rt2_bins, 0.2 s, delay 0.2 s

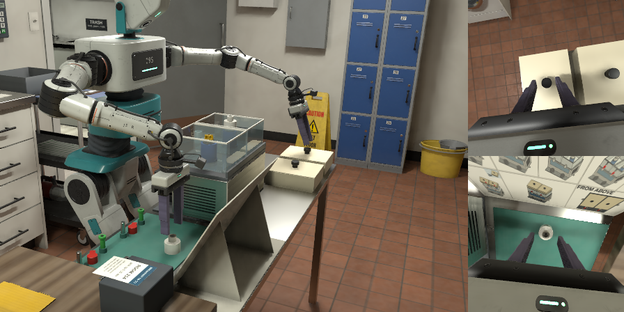R 458 -405 83, 0 0 -100, -1 -100 0, 62. L 635 481 118, 34 -1 -94, -2 -100 0, 50. Base. Camera 1041 -1440 687, -34 88 -32, 93 37 3

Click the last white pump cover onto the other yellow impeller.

0 129 129 110 128 128 128 132 128 128 128 128 128 128 156 128 128 128
